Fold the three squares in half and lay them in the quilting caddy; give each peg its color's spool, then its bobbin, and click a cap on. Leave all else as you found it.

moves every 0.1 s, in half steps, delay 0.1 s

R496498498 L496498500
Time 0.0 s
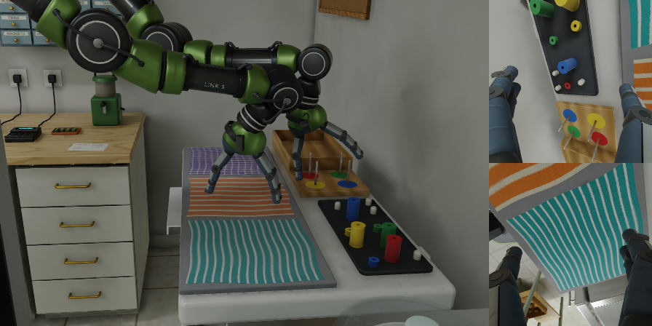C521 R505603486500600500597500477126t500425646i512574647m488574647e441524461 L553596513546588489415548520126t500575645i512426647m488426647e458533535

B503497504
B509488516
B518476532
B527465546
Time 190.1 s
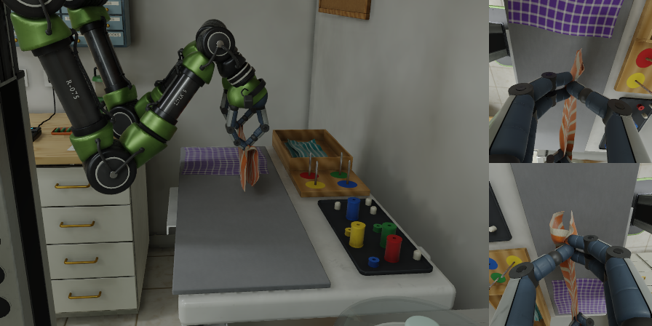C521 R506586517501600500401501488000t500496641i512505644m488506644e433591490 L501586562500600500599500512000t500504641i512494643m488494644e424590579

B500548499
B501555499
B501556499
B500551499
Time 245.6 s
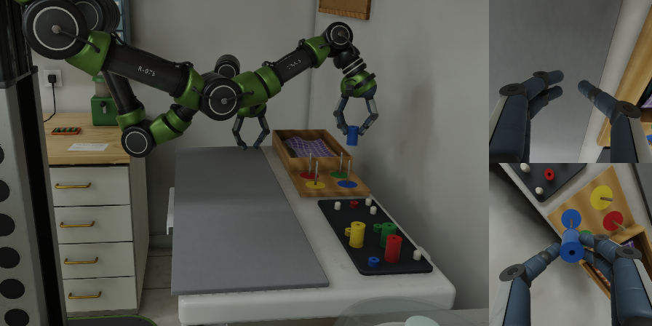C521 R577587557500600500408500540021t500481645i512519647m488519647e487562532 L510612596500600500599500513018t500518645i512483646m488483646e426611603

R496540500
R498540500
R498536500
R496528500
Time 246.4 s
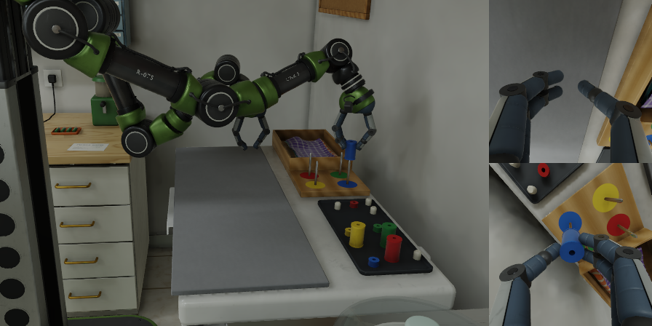C521 R577597557499600501408499540021t500481645i512519647m488519647e485565531 L510612596500600500599500513018t500518645i512483646m488483646e426611603

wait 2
R498498498
R496500496
R496502496
R496504498
R498504500
R498506500
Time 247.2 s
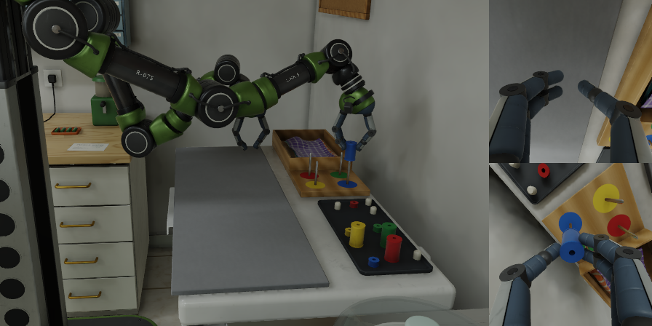C521 R577598557499600501408499540021t500481645i512519647m488519647e485566531 L510612596500600500599500513018t500518645i512483646m488483646e426611603

R498506500
R498508498
R496508498
R496510498
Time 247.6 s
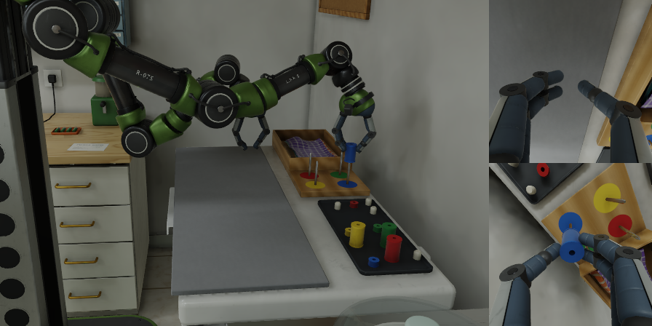C521 R577599557499600501408499540021t500481645i512519647m488519647e485566531 L510612596500600500599500513018t500518645i512483646m488483646e426611603

R498510500
R498510500
R498508500
hold
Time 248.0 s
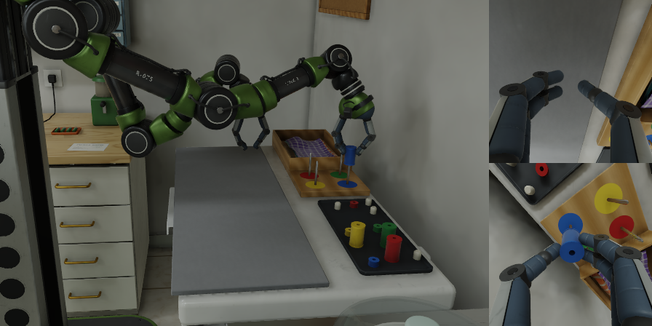C521 R577601557499600501408499540021t500481645i512519647m488519647e484567530 L510612596500600500599500513018t500518645i512483646m488483646e426611603

hold
hold
R496504498
R496510498
R496518498
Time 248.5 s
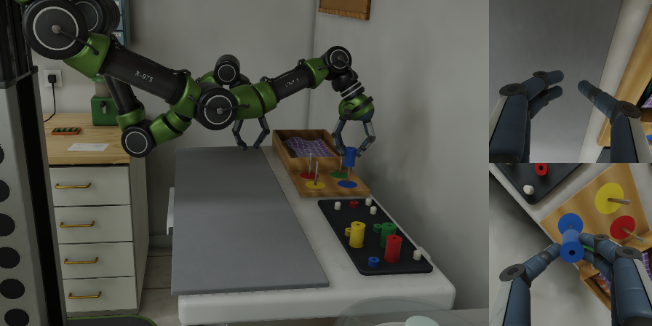C521 R577602557499600501408499540021t500481645i512519647m488519647e484567530 L510612596500600500599500513018t500518645i512483646m488483646e426611603

R498522498
R498528498
R498532498
R496534500
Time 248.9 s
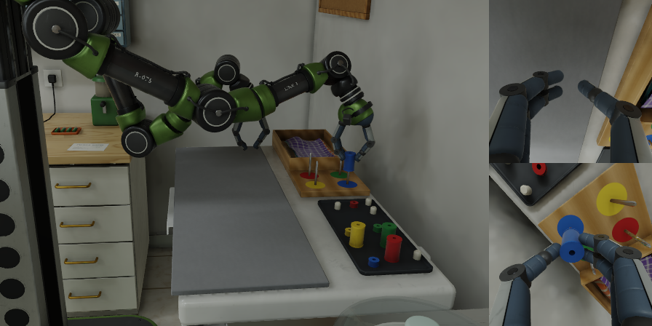C521 R577606557499600501408499540021t500481645i512519647m488519647e483568530 L510612596500600500599500513018t500518645i512483646m488483646e426611603

R496534500
R496532500
R498528498
R498524498
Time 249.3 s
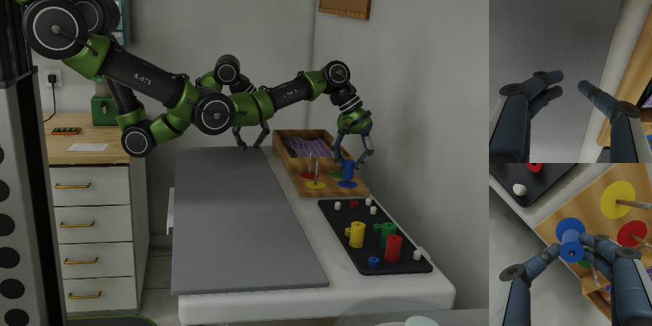C521 R577612557499600501408499540021t500481645i512519647m488519647e483570530 L510612596500600500599500513018t500518645i512483646m488483646e426611603

R498518498
R498512500
hold
hold
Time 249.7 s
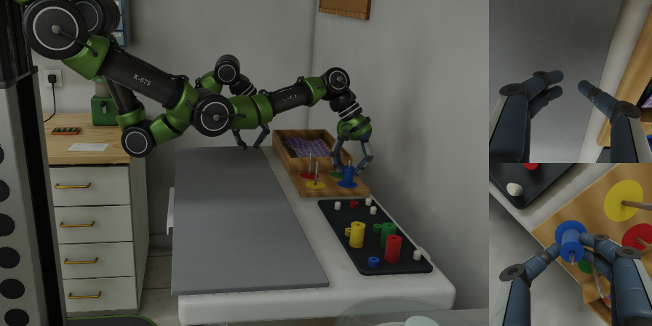C521 R577615557499600501408499540021t500481645i512519647m488518647e482571529 L510612596500600500599500513018t500518645i512483646m488483646e426611603

hold
Rt500506498i500494498m500494498
Rt500502499i500498499m500498499
Rt500499500i500501500m500501500
Rt500498500i500502500m500502500
Rt500497500i500503500m500503500
hold
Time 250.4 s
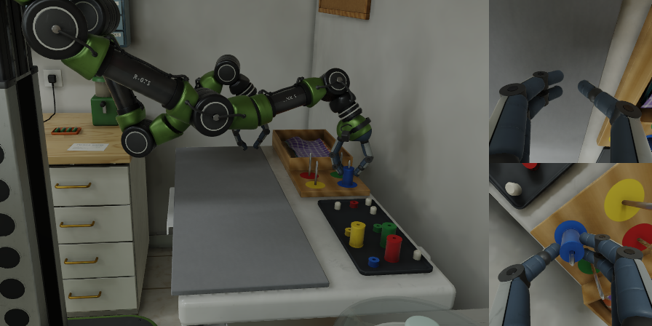C521 R577616557499600501408499540024t500479646i512520647m488520647e482571529 L510612596500600500599500513018t500518645i512483646m488483646e426611603

hold
hold
Rt500497500i500503500m500504500
Rm500503500
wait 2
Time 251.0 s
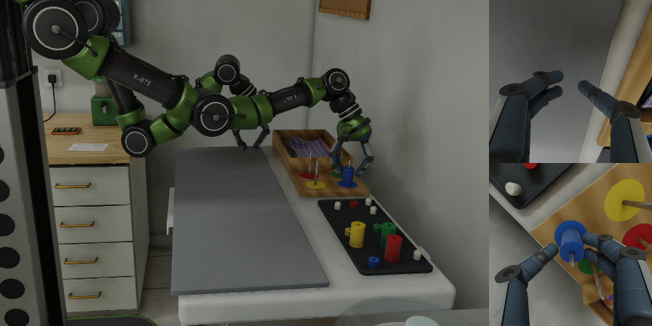C521 R577616557499600501408499540034t500474646i512525647m488525647e482571529 L510612596500600500599500513018t500518645i512483646m488483646e426611603

Rt500498500i500502500m500502500
Rt500498500
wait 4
R496494498
R496486498
R498476498
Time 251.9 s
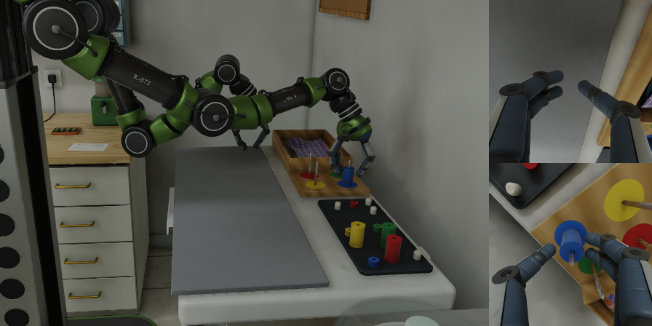C521 R577615557499600501408499540038t500472646i512527647m488526647e482571529 L510612596500600500599500513018t500518645i512483646m488483646e426611603

R498464500
R498454500
R498448500
R498448498500500502500
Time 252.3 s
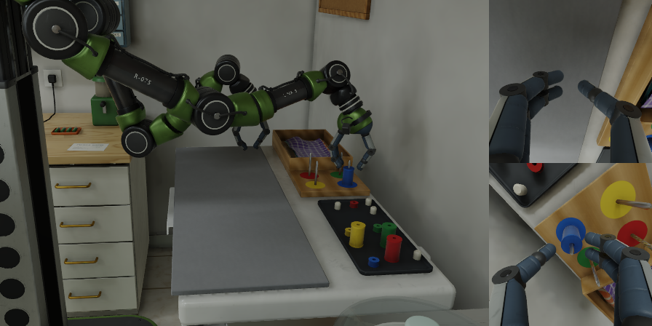C521 R577610557499600501408499540038t500472646i512527647m488526647e483570530 L510612596500600500599500513018t500518645i512483646m488483646e426611603

R498452498
R498462498
R498474500
hold
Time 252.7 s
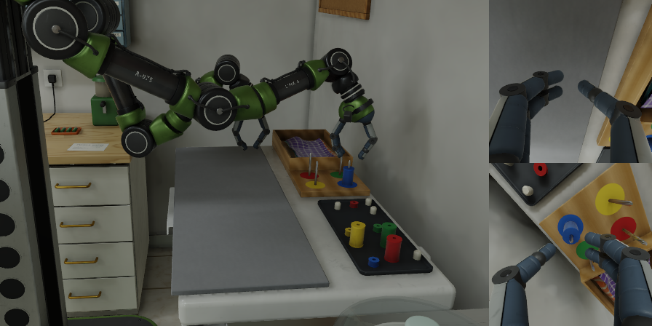C521 R577602557498600501408498540038t500472646i512527647m488526647e484567530 L510612596500600500599500513018t500518645i512483646m488483646e426611603

hold
hold
hold
R495496486t500501500
R494494472
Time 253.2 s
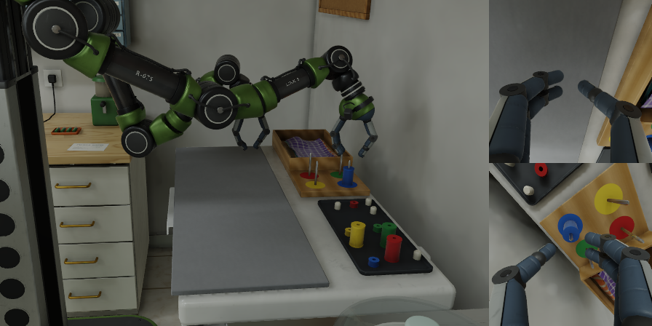C521 R577601557498600501408498540038t500472646i512527647m488526647e484567530 L510612596500600500599500513018t500518645i512483646m488483646e426611603

R490492453
R489490441
R488490425500500498500
R487494415
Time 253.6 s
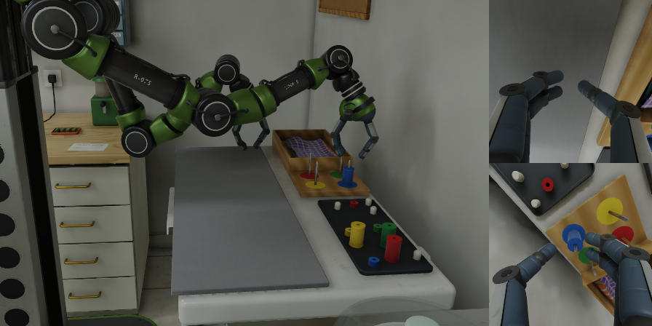C521 R576600549498600501408498540037t500473646i512527647m488526647e484570527 L510612596500600500599500513018t500518645i512483646m488483646e426611603

R485496403t500499500
R484498397
R482500387
R480500383
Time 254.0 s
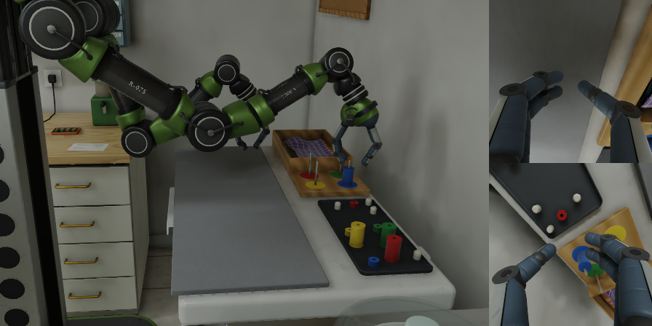C521 R574600534499600501408499540037t500472646i512527647m488527647e482577519 L510612596500600500599500513018t500518645i512483646m488483646e426611603

R480502379
R480502379498500500500
R480504381
R482504383m500501500
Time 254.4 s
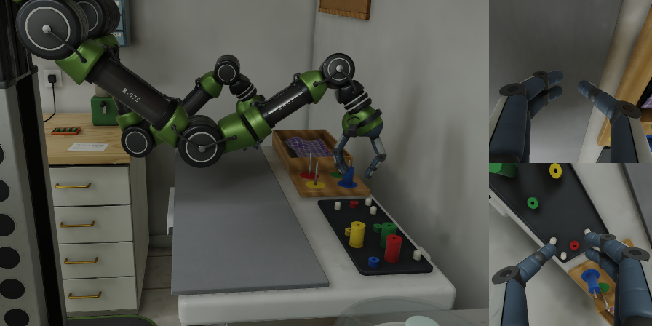C521 R571600513499600501408499540038t500472646i512527647m488527647e479583510 L510612596500600500599500513018t500518645i512483646m488483646e426611603

R482506387
R484508391500498498500
R484518397
R485528407
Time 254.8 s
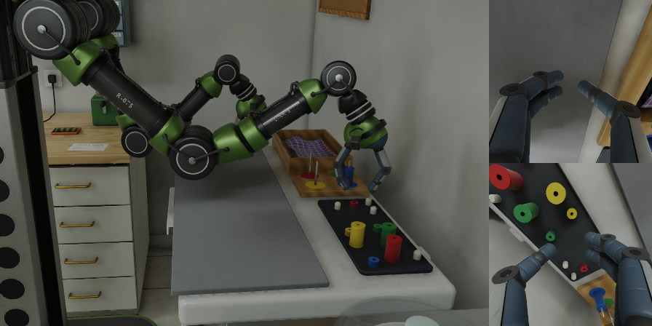C521 R569602494500600501408499539038t500472646i512527647m488527647e477586500 L510612596500600500599500513018t500518645i512483646m488483646e426611603

R486536425
R489542445
R492544466
R495546480
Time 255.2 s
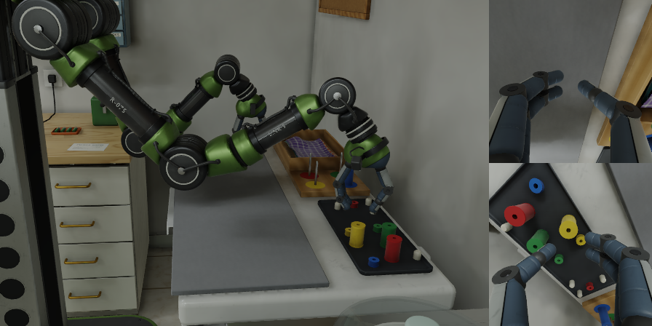C521 R567608482500600501408500539038t500472646i512527647m488527647e473590494 L510611596500600500599500513018t500518645i512483646m488483646e426611603

R496542492
R498534498
R498528500
R498524502
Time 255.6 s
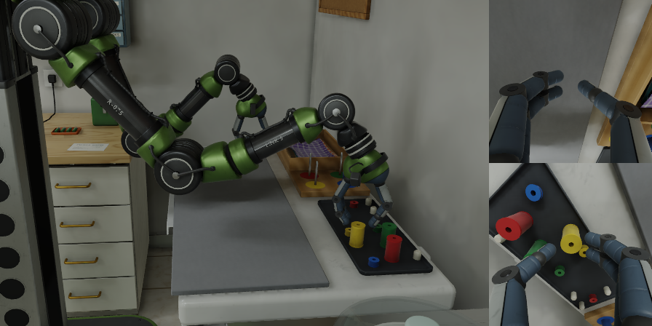C521 R567616480500600501408500539038t500472646i512527647m488527647e471592493 L510612596500600500599500513018t500518645i512483646m488483646e426610603

R498520502
R498516502
R498510500
R498506500
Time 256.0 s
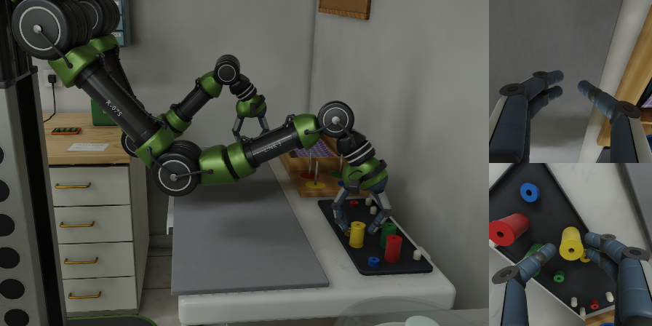C521 R567619480500600501408500539038t500472646i512527647m488527647e470593493 L510612596500600500599500513018t500518645i512483646m488483646e426610603

hold
R498500502
Rt500505500i500494500m500495500
Rm500494500
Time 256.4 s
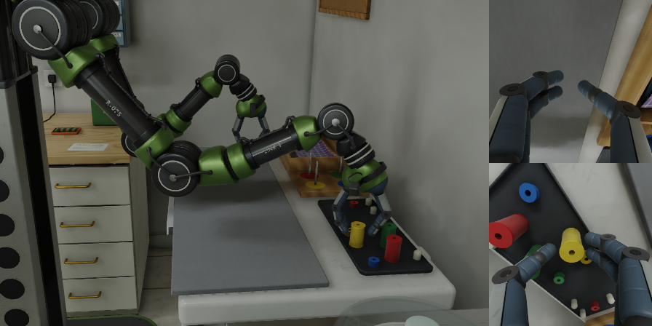C521 R567620480500600501408500539038t500472646i512527647m488527647e469593493 L510612596500600500599500513018t500518645i512483646m488483646e426610603

Rt500505500i500494500
Rt500505500i500493500m500494500
Rt500505500i500494500m500494500
Rt500505500i500497500m500494500
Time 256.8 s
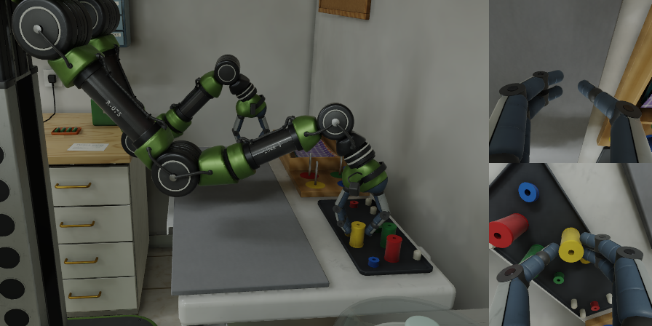C521 R567620480500600501408500539025t500478646i512520647m488521647e469593493 L510612596500600500599500513018t500518645i512483646m488483646e426610603

Rt500500499i500499499m500494500
Rt500503499i500495498m500498499
Rt500507498i500492498m500496498
Rt500509498i500492498
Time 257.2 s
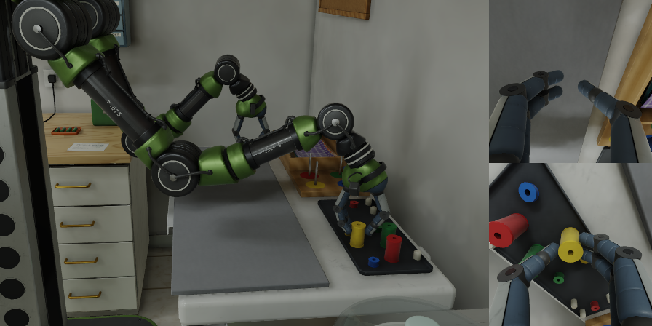C521 R567620480500600501408500539023t500478646i512519647m488517647e469593493 L510612596500600500599500513018t500518645i512483646m488483646e426610603

Ri500493498m500496498
hold
hold
R498488500m500495499
